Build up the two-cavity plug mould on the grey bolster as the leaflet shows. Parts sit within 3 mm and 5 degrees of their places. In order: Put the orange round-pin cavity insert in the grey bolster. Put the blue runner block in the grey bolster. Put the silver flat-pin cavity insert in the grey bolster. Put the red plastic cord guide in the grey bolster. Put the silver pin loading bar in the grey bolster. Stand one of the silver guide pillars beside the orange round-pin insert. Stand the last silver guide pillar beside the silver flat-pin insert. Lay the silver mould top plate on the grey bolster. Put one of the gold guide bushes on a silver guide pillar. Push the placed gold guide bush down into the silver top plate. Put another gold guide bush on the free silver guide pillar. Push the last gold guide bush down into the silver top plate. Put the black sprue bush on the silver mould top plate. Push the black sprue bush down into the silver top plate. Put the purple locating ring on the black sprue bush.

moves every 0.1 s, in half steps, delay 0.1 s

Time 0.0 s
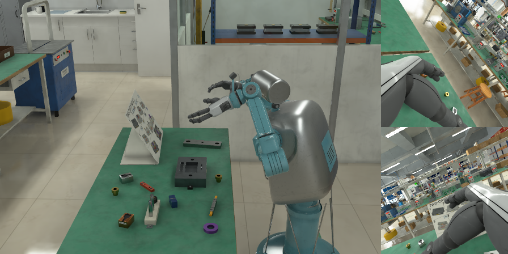C522 R535665772446528421416475548096t515488623i521606624m504606625e594704854 L506644656425528559551467580096t515512623i521394624m504394625e575679607

hold
R502496499 L500498500
R502490499e503492498 L502490499e503490498
R502480499e507484496 L503482498e507480496
R503472498501500502500e513476495 L505472497e509470495
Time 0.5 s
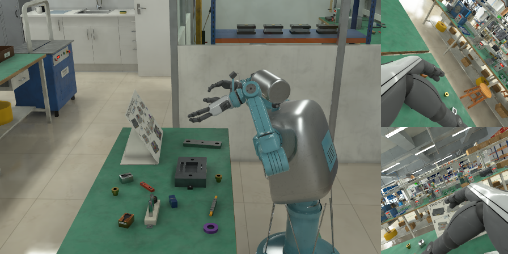C522 R535663772446528421416475548096t515488623i521606624m504606625e594703853 L506643656425528559551467580096t515512623i521394624m504394625e575678607

R503466498e518468495 L503466498501500502500e510462494
R502458499e519462494 L502458499e512452493
R502450499e518456492 L502450499e512444493
R502444499e516450491 L502444499e511436496
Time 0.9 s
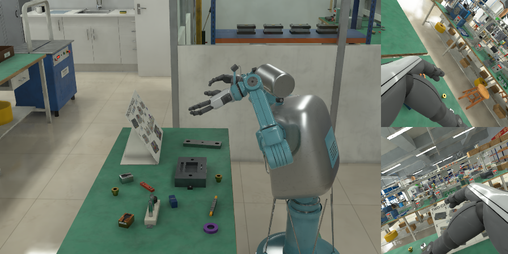C522 R536655771446528421416474548096t515488623i521606624m504606625e597697852 L507634655424527560551467580096t515512623i521394624m504394625e577671606

R500448500e517452493 L500448500e511440496
R500452500e517454493 L501450502e511444496
R500458500e518462495 L500458500e509450495
R500460500e518462492 L500458500e509452495
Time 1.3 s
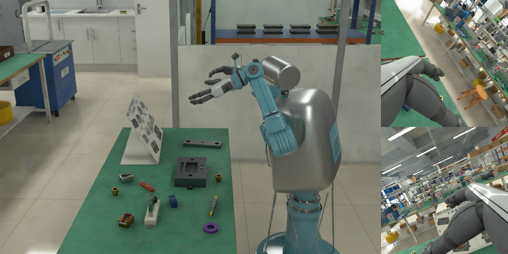C522 R537644771446528421416474548096t515488623i521606624m504606625e600686850 L507623655425528560551467580096t515512623i521394624m504394625e580658605

R498458501e518460492 L500458500e509450495
R500454500e517458493 L500454500e509448495
R501456502e517458493 L500458500e509450495
R500456500e517458493 L500458500e509450495
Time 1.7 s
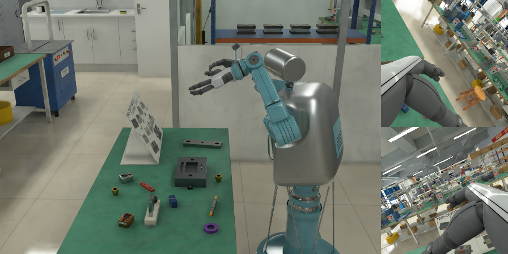C522 R537635771446528421416474548096t515488623i521606624m504606625e604678849 L507614655425528560551467580096t515512623i521394624m504394625e582647604

R500456500e517456493 L500454500e510446497
R500456500e515458494 L500454500e510448497
R498460501e515460494 L500460500e507452496
R498458501e514458492 L498458501e507450496
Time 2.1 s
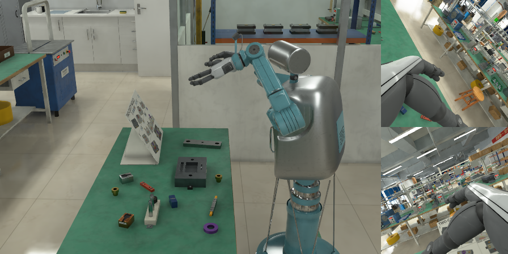C522 R537626771446528421416474548096t515488623i521606624m504606625e607669847 L507605655424527560551467580096t515512623i521394624m504394625e584636603

R500458500e515458494 L498458501e507448496
R500458500e515458494 L500456500e510448497
R498456501e512456493 L500456500e510448497
R498454501e512456493 L498456501e508446498
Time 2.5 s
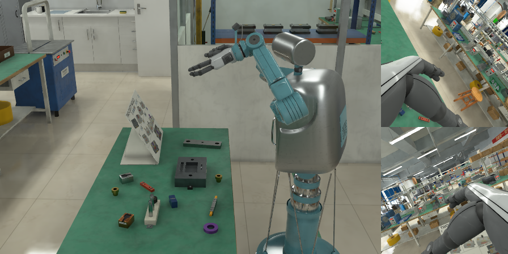C522 R536617771446528421416474548096t515488623i521606624m504606625e610660846 L507596655425528560551467580096t515512623i521394624m504394625e585625602

R500456500e512456493 L498456501e508448498
R500458500e512458493 L500458500e508450498
R498458501e510458494 L500456500e508448498
R498458501e510456494 L498456501e506448499
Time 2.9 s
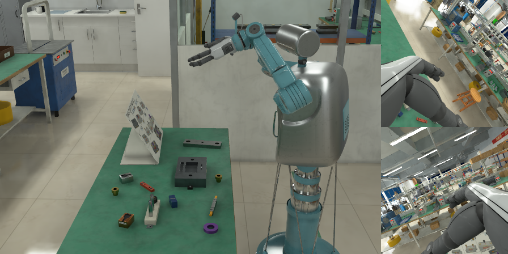C522 R536608771446528421416474548096t515488623i521606624m504606625e612650844 L507587655425528560551467580096t515512623i521394624m504394625e587614602

R500458500e510458494 L498458501e506448499
R498460501e510458494 L498458501e506450499
R498458501e509458495 L498458501499500498500e506450499
R498462501e509460495 L498462501e504452500
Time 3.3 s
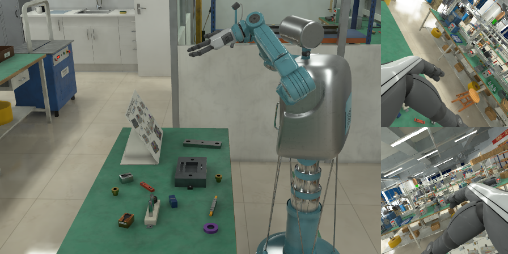C522 R536599771446528421416474548096t515488623i521606624m504606625e614641843 L507578656425528560551467580096t515512623i521394624m504394625e589603601

R498464501e509464495 L498466501e505456497
R498470501499500498500e510468494 L500470500e504462495
R500478500e509476495 L498478501e502470496
R500488500e503486498 L498488501
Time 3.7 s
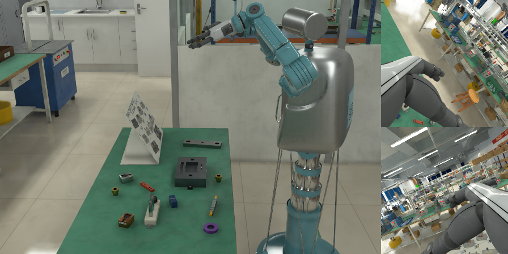C522 R536592772446528420416475548096t515488623i521606624m504606625e616634842 L506571656425528559551467580096t515512623i521394624m504394625e589594601

hold
L498498501
hold
hold
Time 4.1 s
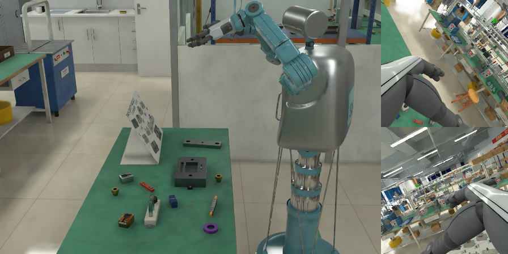C522 R535591772446528421416475548096t515488623i521606624m504606625e617632842 L506570656425529559551467580096t515512623i521394624m504394625e590592601

R500498500
hold
B502503504
B505509512
B510517524
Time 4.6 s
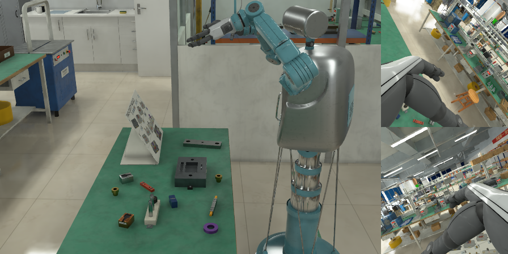C522 R535591771447528420416475548096t515488623i521606624m504606625e616632841 L506570656425528559550467580096t515512623i521394624m504394625e590591601

B514526535
B518534546
B522541554
B524547562
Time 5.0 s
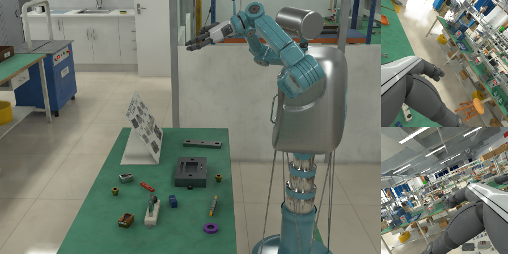C522 R521591754455528415411475539096t515488623i521606624m504606625e594632831 L503570636419528551542467585096t515512623i521394624m504394625e592591589

B526552569
B528556574
B529558577
B529559578
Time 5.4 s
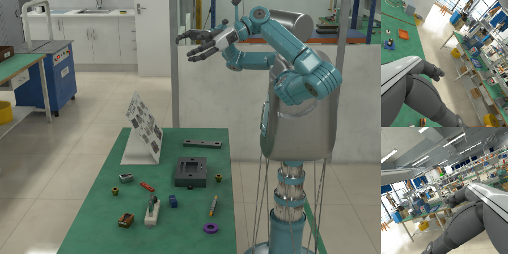C522 R496591713473528408405475520096t515488623i521606624m504606625e553632804 L504570594410528534524467591096t515512623i521394624m504394625e600592567

B529559578
B528558576
B527555573
B525550567
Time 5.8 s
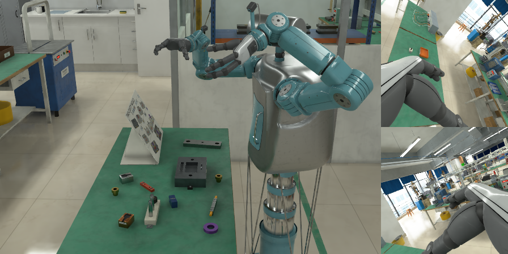C522 R480591661495528404403475497096t515488623i521606624m504606625e513632763 L514570547405528512502467594096t515512623i521394624m504394625e615592543

B523545560
B520539552
B517532543
B513524533
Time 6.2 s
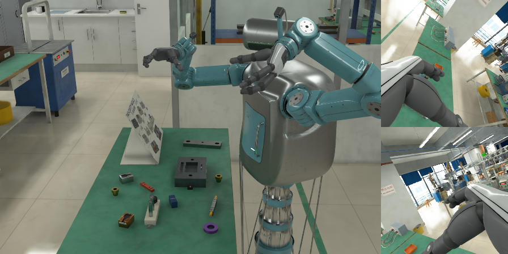C522 R476591618513528405405475479096t515488623i521606624m504606625e490632725 L531570512404528494485467593096t515512623i521394624m504394625e630592527

B509516522
B505507511
hold
hold
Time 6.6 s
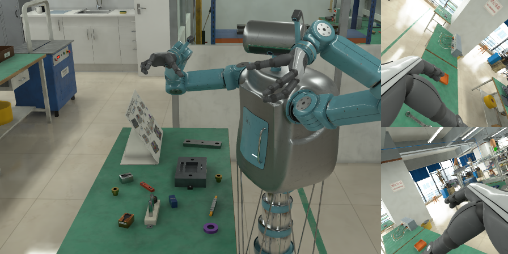C522 R476591601520528406407475473096t515488623i521606624m504606625e482632709 L539570499405528487478467592096t515512623i521394624m504394625e637592522

hold
hold
hold
L500500500
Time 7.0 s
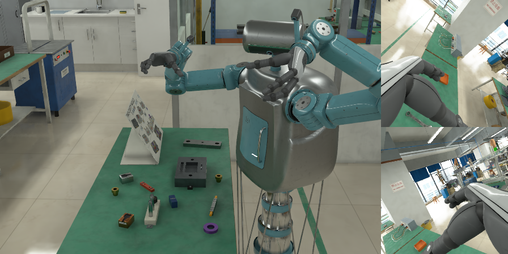C522 R476591602520528406407475473096t515488623i521606624m504606625e482632709 L539570500405528487478467592096t515512623i521394624m504394625e637591523

hold
hold
hold
hold
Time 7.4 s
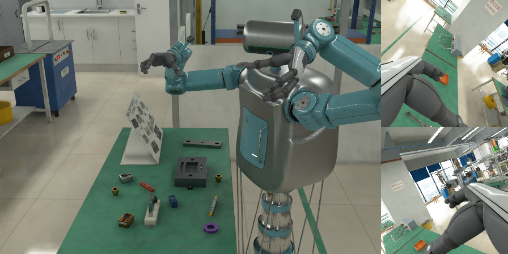C522 R476591602520528406407475473096t515488623i521606624m504606625e482632709 L539570500405528487478467592096t515512623i521394624m504394625e637591523

Ri499500500m500490500
Ri497500500m500466493
Ri495500500m501445471
Ri495500500m502452457
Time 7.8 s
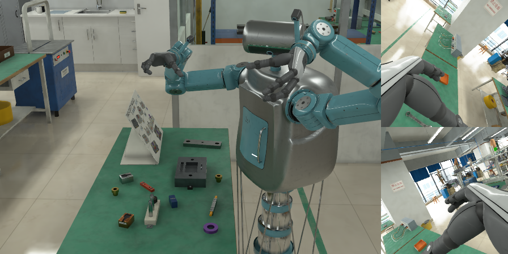C522 R476591602520528406407475473091t515488623i519606624m504582622e482632709 L539570500405528487478467592096t515512623i521394624m504394625e637591522

Rm502474462
hold
Rm500498493
Rm500500495
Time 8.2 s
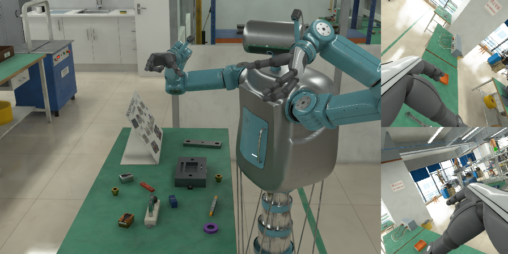C522 R476591602520528406407475473072t515488623i515605624m506544579e482632709 L539570500405528487478467592096t515512623i521394624m504394625e637591522

Rm500500496
R500500500499500498500
R502502496497496490500
R504504491493492479500e501506497
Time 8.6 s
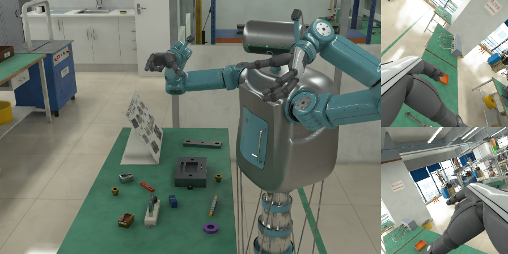C522 R476591602521527406407476473072t515488623i515605624m506544575e482632709 L539570500405528487478467592096t515512623i521394624m504394625e637591522

R505504485487488466500e501508497
R506504483484484452500e501512495
R507502480479482436500e501518490
R502500480474480423500e502522492
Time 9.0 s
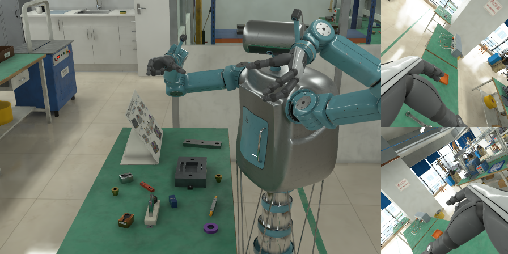C522 R478591599535510407406500465072t515488623i515605624m506544575e482634708 L539570500405528487478467592096t515512623i521394624m504394625e637591522

R498498480472476410500e503524489
R487496482469474398500e505528488
R472494484466474384500e505530485
R456498488464474373500e507534484
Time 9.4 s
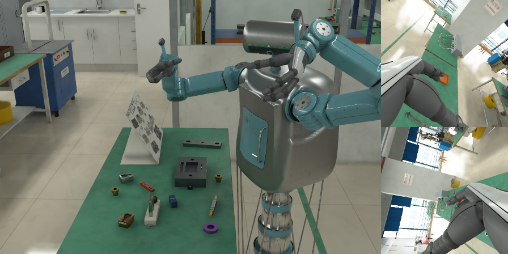C522 R477588595541463417432548445072t515488623i515605624m506544575e483639705 L539570500405528487478467592096t515512623i521394624m504394625e637591522

R436502493461474363500e508536486
R416514497458476354500e510538485
R399532500456476346500e512540484
R383554505453476340500e514540485
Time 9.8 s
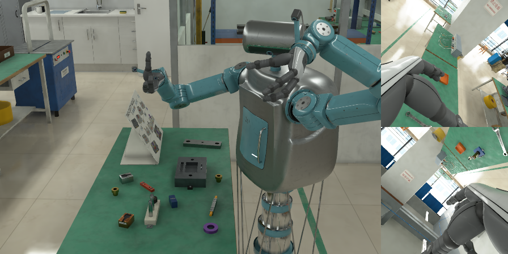C522 R463588595500423436496563423072t515488623i515605624m506544575e485646702 L539570500405528487478467592096t515512623i521394624m504394625e637592522

R373580508449478338500
R371608512445482338500
R377634515438488339500
R387658520435494341500
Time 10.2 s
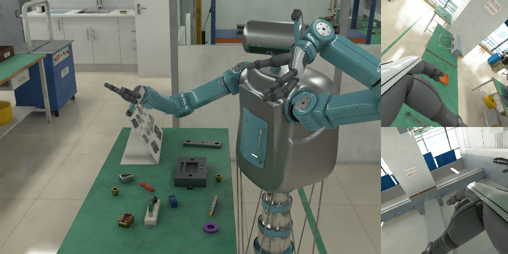C522 R435604597425449457552496414072t515488623i515605624m506544575e488655699 L539570500405528487478467592096t515512623i521394624m504394625e637591523

R404678522432502348500e521536488
R424690527431512355500e522532490
R448696530432522364500e522532490
R469696531435528374500e523532487
